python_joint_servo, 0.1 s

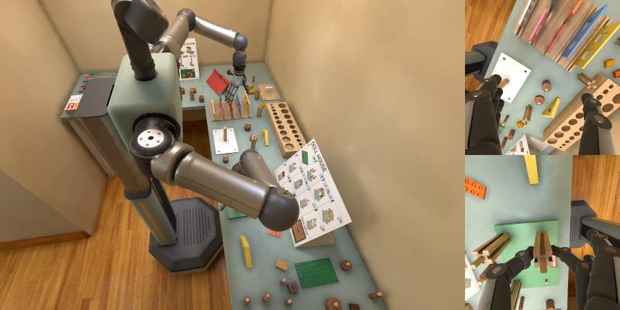R joints 88 39 -123 130 -65 -21 -3, 324 -182 114, -2 -2 -100, -100 0 2, 18, tips 0 -18 144, 23 78 145, 0 17 146, -23 78 145. L joints 117 75 -128 110 -76 2 -28, 433 448 232, 0 0 -100, 87 49 0, 126, tips 0 76 145, 23 -74 147, 0 -74 147, -23 -74 147. Torso joints 840. Base. Camera 209 -639 1035, 11 62 -78, 99 -16 2
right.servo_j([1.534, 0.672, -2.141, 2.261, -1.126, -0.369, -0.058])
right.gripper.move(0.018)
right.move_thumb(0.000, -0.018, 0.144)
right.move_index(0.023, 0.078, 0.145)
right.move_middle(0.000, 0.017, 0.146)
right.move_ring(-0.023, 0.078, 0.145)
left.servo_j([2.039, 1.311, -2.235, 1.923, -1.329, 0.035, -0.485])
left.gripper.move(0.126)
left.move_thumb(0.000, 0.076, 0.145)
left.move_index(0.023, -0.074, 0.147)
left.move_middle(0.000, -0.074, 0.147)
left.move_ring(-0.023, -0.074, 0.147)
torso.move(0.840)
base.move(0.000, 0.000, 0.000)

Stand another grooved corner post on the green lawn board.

right.servo_j([1.528, 0.673, -2.143, 2.257, -1.122, -0.375, -0.064])
right.gripper.move(0.003)
right.move_thumb(0.000, 0.005, 0.133)
right.move_index(0.023, 0.077, 0.145)
right.move_middle(0.000, -0.018, 0.128)
right.move_ring(-0.023, 0.077, 0.145)
